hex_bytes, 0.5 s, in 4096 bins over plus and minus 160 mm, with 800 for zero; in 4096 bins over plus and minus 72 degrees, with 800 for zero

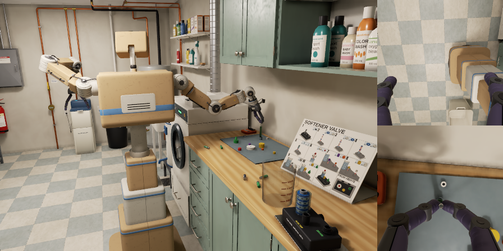R 496 498 1930, 39 91 14, 33 0 -94, 1, tips 0 -9 146, 0 9 147. L -781 366 1922, 0 100 0, 96 0 29, 126, tips 0 75 146, 0 -74 147. Base. Camera 642, -1 26 97, 100 2 0

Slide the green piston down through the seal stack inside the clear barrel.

8D58904677D296C84EFFF800800800800800800800800800800800800000800800800800800800800800800
